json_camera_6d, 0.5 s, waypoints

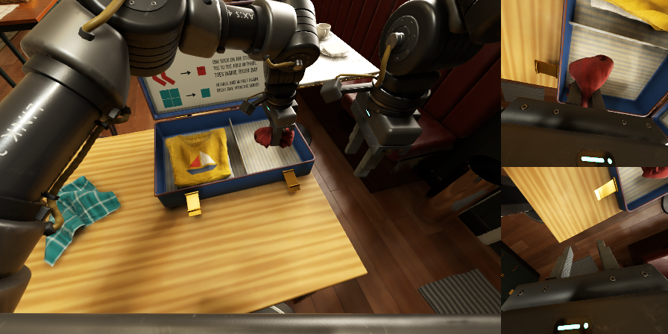R 199 -15 400, 1 62 79, -1 -79 62, 46. L 66 -78 594, 0 62 79, -26 -76 59, 12. Base. Head 0 52. Camera 555, 0 -61 -79
{"right": {"position": [0.199, -0.015, 0.400], "rotation": [-1.000, 0.015, -0.003, -0.014, -0.788, 0.616], "gripper": 0.046}, "left": {"position": [0.066, -0.078, 0.594], "rotation": [-0.965, 0.206, -0.161, -0.262, -0.761, 0.594], "gripper": 0.012}, "base": [0.000, 0.000, 0.000], "head": [0.001, 0.909]}

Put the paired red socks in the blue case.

{"right": {"position": [0.199, -0.015, 0.400], "rotation": [-1.000, 0.015, -0.003, -0.014, -0.788, 0.616], "gripper": 0.046}, "left": {"position": [0.071, -0.040, 0.645], "rotation": [-0.966, 0.204, -0.157, -0.257, -0.763, 0.593], "gripper": 0.006}, "base": [0.000, 0.000, 0.000], "head": [0.002, 0.909]}
